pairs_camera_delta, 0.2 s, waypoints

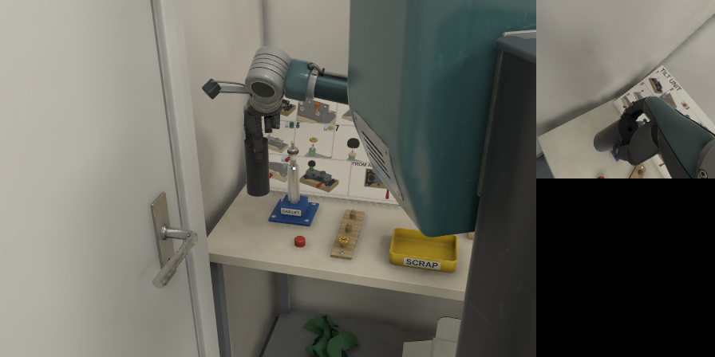R -24 -62 1125, 3 87 49, -15 -48 86, 42, tips 15 18 125, 24 75 125, 6 75 125, -10 42 56, -22 41 51. Base. Camera 666, -4 -89 -46

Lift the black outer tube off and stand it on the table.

position x=-4 y=+45 z=+16 rotation rx=-0.1 ry=-0.1 rz=+0.1 grip=-15 thumb thumb_x=+1 thumb_y=+20 thumb_z=-4 index index_x=-1 index_y=-11 index_z=-2 middle middle_x=+0 middle_y=-11 middle_z=-3 ring ring_x=+0 ring_y=-1 ring_z=+0 little little_x=+1 little_y=+0 little_z=+1 | base forward=+0 left=+0 turn_left=+0.0
